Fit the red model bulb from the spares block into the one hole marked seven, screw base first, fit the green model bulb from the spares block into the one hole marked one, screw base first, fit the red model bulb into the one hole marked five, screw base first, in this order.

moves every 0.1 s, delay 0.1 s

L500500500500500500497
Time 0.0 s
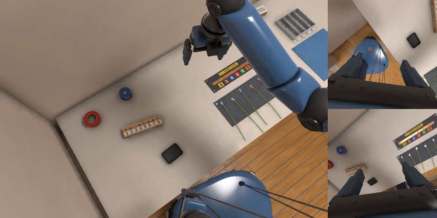C570 R530655346495600503598504520094e588624293 L513677239491599514523488597094e561625164

L499501503500500501500
L496502508501500503486
L491504517501501505500
L487507528502502508481
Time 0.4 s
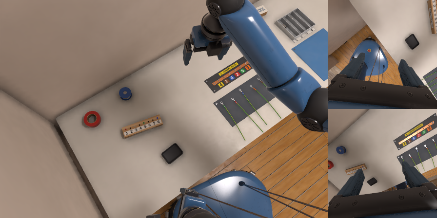C570 R530655346495600503598504520094e588624293 L512678242488598515523489597080e559625163

L483509537502503512500
L480511542503503514483
L478512545503503515500
L479512545503503515480
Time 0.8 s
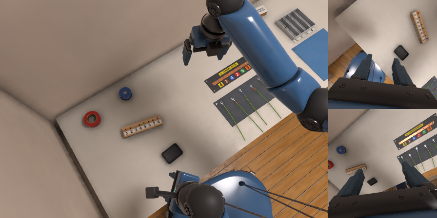C570 R530655346495600503598504520094e588624293 L504683258471594519530490595049e544633169

L479512544504503515500
L478513542504503515480
L477515541503504516500
L476516541503504516500
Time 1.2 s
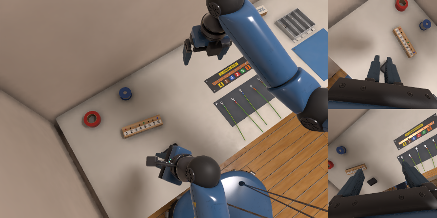C570 R530655346495600503598504520094e588624293 L495689278452584525536493593015e536639182

L477516537504503515500
L479516532504503515500
L481516526503503514500
L483515520502503512500
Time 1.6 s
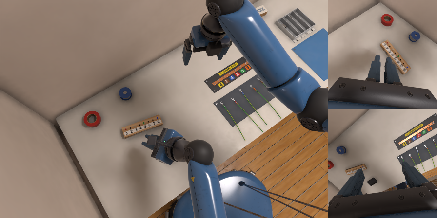C570 R530655346495600503598504520094e588624293 L485696294436570532542497591015e533643195

L486514514502502509500
L489513509501501505500
L492510505501500502500
L495506503501500501500
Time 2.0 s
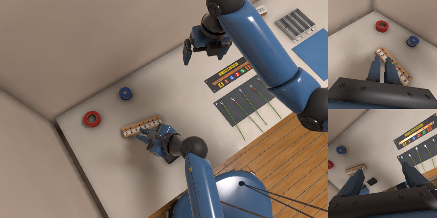C570 R530655346495600503598504520094e588624293 L480702300429561535544500590015e532644203

L497504500
hold
hold
L500500500
L497501502
